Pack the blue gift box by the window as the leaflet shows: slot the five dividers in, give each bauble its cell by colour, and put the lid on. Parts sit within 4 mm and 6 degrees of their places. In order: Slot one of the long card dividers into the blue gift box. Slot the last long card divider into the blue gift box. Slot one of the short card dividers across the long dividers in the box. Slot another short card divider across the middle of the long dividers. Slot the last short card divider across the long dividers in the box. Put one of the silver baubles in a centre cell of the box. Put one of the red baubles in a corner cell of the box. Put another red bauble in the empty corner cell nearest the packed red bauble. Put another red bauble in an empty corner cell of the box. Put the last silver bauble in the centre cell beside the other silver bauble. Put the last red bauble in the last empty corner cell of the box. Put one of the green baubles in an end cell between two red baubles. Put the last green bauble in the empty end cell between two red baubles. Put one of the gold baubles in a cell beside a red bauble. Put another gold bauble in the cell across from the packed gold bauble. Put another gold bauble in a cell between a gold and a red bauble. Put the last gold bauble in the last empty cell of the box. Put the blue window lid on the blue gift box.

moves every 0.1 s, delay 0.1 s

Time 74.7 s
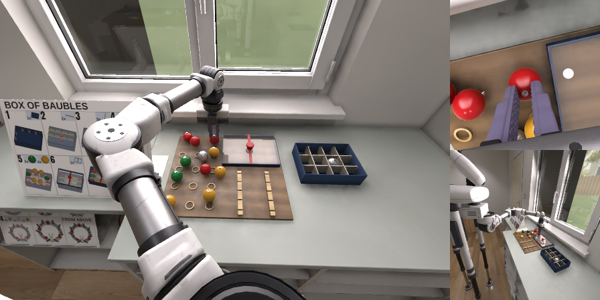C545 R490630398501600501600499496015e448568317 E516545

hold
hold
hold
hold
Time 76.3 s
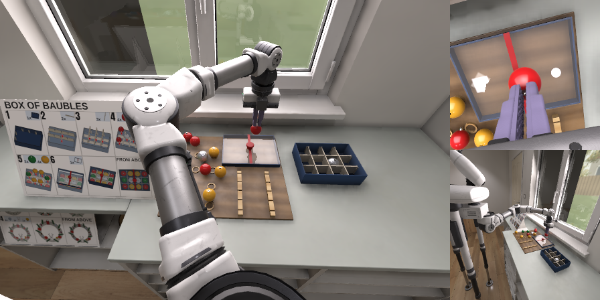C545 R534612391500600500600500496005e470557327 E516545

R555500491
R554500491
R554500492
R555500492
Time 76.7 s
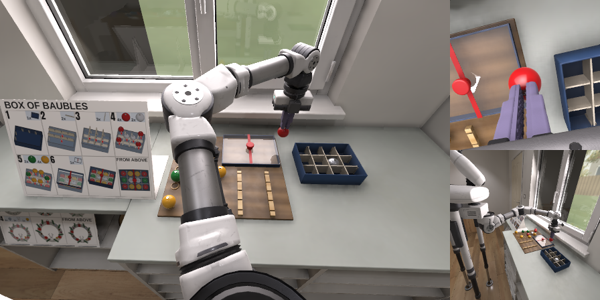C545 R558612387500600500600500496005e486557332 E516545

R555500491
R554500491
R554501492
R554501492
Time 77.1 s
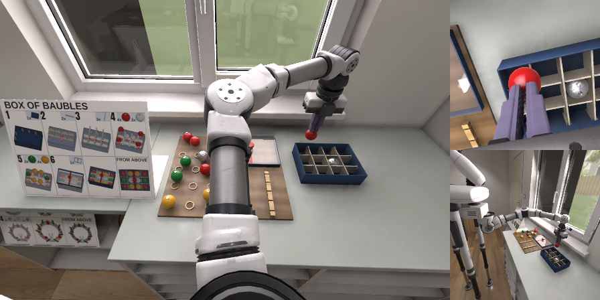C545 R582612383500600500600500496005e506558334 E516545

R554501492
R551502492
R543504493
R533506495
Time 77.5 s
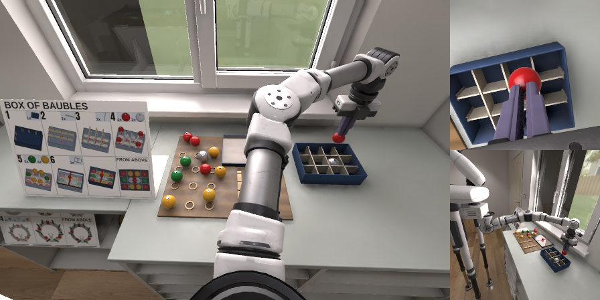C545 R604613379500600500600500496005e527561332 E516545

R519508497
R507509499
R501506500
hold
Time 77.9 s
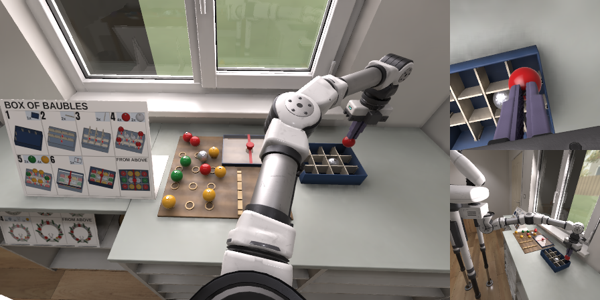C545 R609616378501600500600499496005e532563331 E516545

hold
hold
R499508500500500498500
R499516500500500496500
R500521500
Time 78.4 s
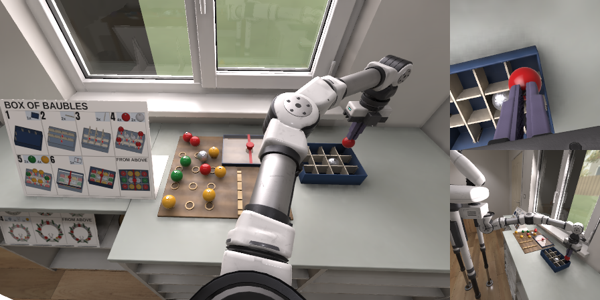C545 R608618378503600500600498496005e529564332 E516545

R500522500500500498500
R501522500
R500519500
R500513500
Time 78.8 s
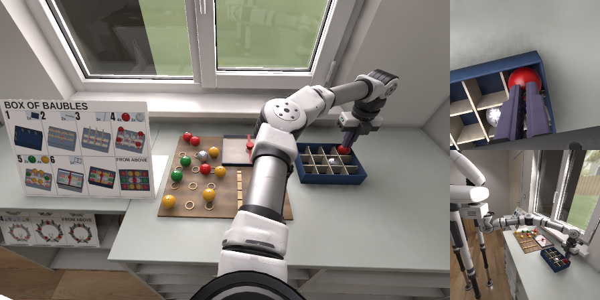C545 R609628378505600500600495496005e527569333 E516545

R500508500
R500504500
hold
hold
